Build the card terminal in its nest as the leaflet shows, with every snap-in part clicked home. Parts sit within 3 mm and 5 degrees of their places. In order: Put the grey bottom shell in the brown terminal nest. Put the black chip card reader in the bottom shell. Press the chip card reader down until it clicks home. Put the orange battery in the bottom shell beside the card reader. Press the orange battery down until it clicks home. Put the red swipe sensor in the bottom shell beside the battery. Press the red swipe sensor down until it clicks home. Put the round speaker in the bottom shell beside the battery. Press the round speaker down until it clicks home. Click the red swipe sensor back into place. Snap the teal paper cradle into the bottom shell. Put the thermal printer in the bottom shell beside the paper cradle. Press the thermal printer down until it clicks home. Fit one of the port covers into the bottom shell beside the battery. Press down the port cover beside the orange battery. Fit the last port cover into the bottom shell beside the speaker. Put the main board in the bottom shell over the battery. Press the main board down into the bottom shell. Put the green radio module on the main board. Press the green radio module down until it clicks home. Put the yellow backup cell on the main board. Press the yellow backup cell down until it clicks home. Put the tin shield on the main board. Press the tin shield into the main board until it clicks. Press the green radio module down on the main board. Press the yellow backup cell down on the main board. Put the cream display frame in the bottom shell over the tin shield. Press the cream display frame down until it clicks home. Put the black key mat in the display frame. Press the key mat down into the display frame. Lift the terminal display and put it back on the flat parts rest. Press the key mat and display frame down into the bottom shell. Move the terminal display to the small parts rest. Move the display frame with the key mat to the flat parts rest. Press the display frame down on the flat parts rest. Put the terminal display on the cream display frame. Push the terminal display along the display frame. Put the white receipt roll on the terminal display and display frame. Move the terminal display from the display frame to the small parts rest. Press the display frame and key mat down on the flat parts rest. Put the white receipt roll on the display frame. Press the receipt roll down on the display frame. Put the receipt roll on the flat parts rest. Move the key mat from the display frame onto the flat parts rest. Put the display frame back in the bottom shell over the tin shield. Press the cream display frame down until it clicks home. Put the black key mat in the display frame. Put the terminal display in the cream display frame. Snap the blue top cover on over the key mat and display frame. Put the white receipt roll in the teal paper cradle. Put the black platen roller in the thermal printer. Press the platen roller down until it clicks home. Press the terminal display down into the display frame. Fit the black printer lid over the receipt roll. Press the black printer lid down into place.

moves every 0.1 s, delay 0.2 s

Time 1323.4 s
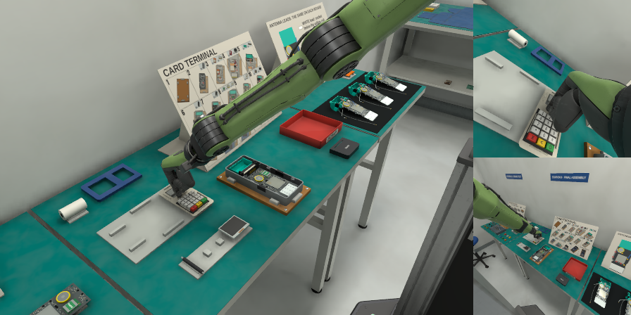C535 R465648424499600498420501560000t521544581i518544623m506544574r490540566e543556419

Ri498515504
Ri497517504
Ri497518505
hold
R505512501i497518504
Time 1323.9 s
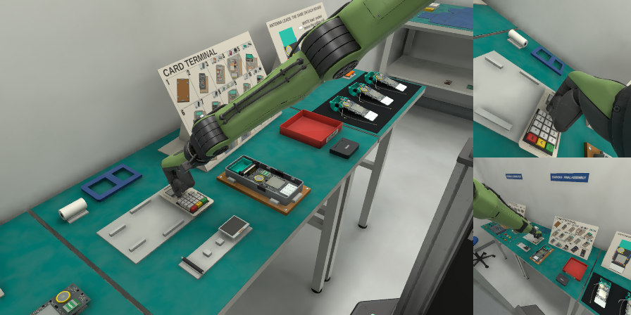C535 R465648424499600498420501560000t521544581i518544623m506544574r490540566e543556419

R505513502499499498500i497515504
R505514502i497517505
R506513501i497519505
Ri497518505
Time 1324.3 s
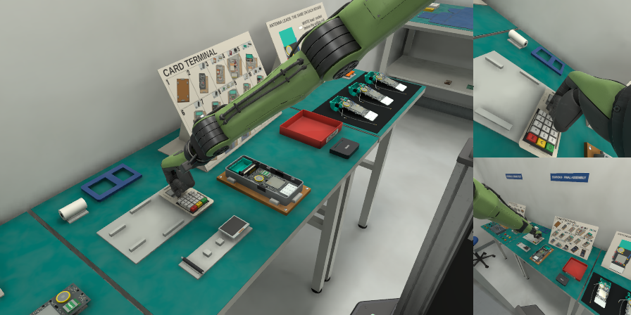C535 R464649424499600498420501560000t521544581i518546623m506544574r490540566e543556419

R506513501500500498500
Ri497521505
hold
hold
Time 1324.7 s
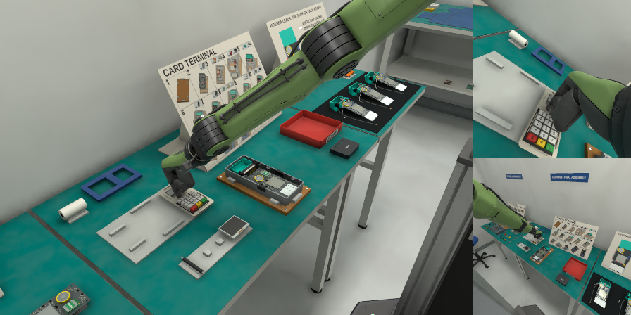C535 R464648424499600498420501560000t521544581i518545623m506544574r490540566e542555418

Ri496523505
hold
R506513501i496523505
R506509501e505499501
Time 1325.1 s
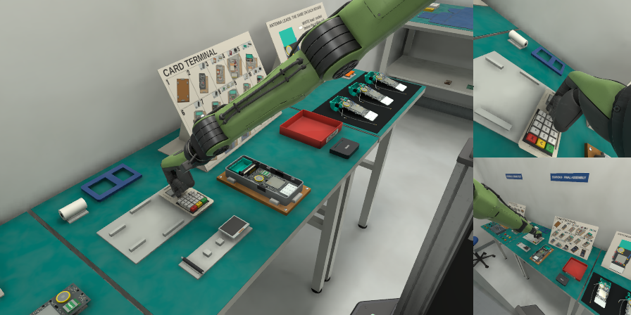C535 R464648424499600498420501560000t521544581i518545623m506544574r490540566e542555418

R506502502i496524504e504492501
R505496503e504486501
R503493504i497520503e502487501
Ri500499500
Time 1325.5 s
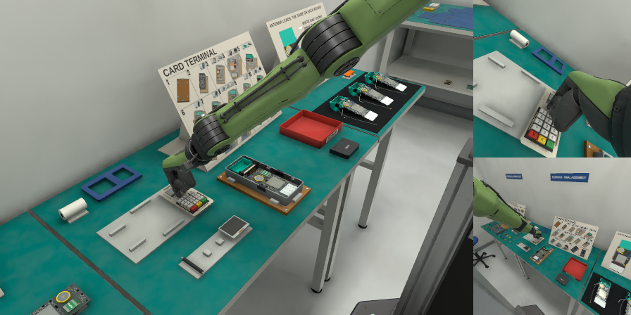C535 R466648423501600498420502560000t521544581i516556627m506544574r490540566e543554418

R502496500i502487497
Ri502486497
Ri502490497
hold
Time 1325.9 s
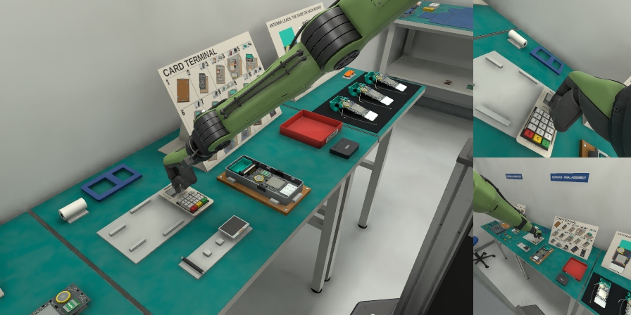C535 R466646424501600498420502560000t521544581i516555626m506544574r490540566e543551418

hold
hold
hold
hold
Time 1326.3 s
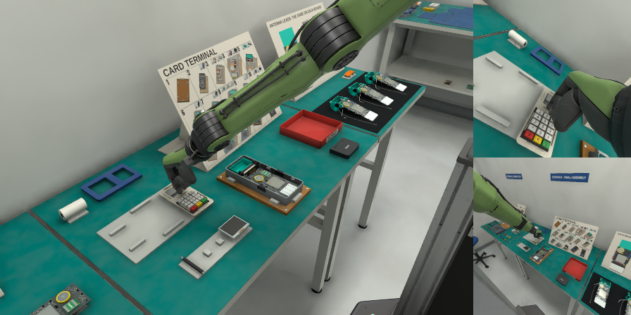C535 R466646424501600498420502560000t521544581i518548624m506544574r490540566e543551418

hold
R499497500
R498492499501500501500
R498486497502501502500
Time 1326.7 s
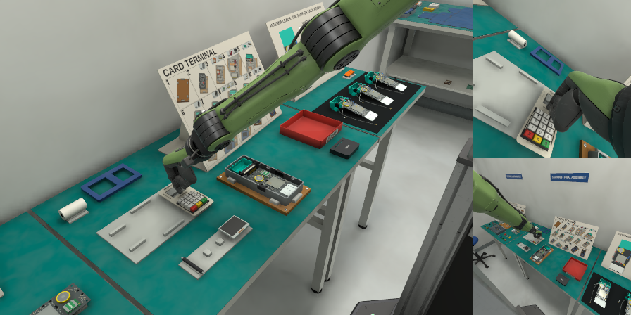C535 R466646424501600498420502560000t521544581i518548624m506544574r490540566e543551418

R499481495502501502500
R501478493502501502500
R504477491502501502500
R508477489502501502500
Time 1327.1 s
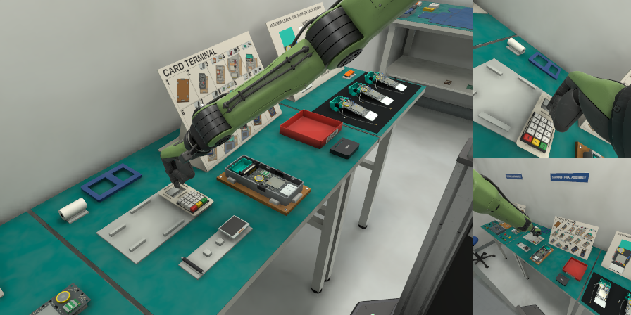C535 R465640423498600500421498561000t521544581i518548624m506544574r490540566e546552424

R512479487
R514485488501501501500
R513490490
R508495494
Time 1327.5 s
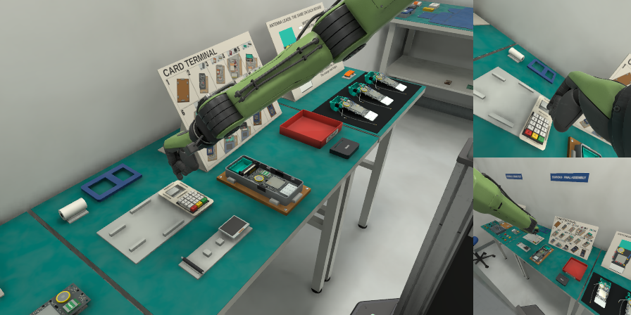C535 R469631418495600503422494562000t521544581i518548624m506544574r490540566e551552434

hold
hold
hold
hold
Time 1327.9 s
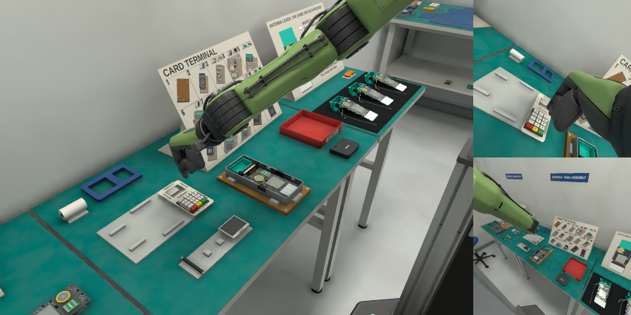C535 R471629417495600503422494562000t521544581i518548624m506544574r490540566e553552437

hold
R500500500t500500502i499503501
Rt500498517i498517504
Rt497481538i497537504
Rt495458539i498547499
Rt495449522i500538495
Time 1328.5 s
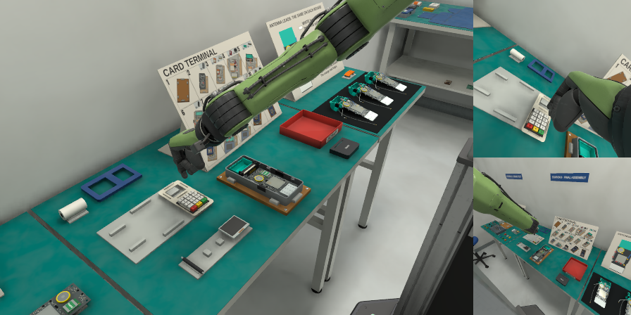C535 R471629416495600503422494562000t521544586i516554626m506544574r490540566e553552437

Rt498465505
Rt499483499
Rt500493499
hold
